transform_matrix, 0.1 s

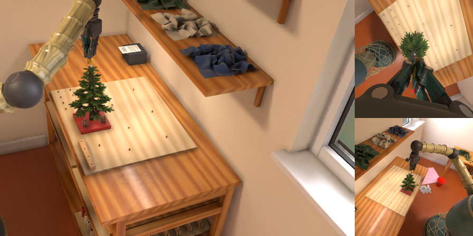R 725 87 1213, 0 0 -100, 86 -51 -1, 5. Camera 699 -1456 2084, 21 77 -61, 98 -18 12
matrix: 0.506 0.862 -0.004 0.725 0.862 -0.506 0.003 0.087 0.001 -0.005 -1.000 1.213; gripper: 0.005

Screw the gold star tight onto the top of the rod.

matrix: 0.507 0.862 -0.002 0.729 0.862 -0.507 0.003 0.097 0.001 -0.003 -1.000 1.209; gripper: 0.001
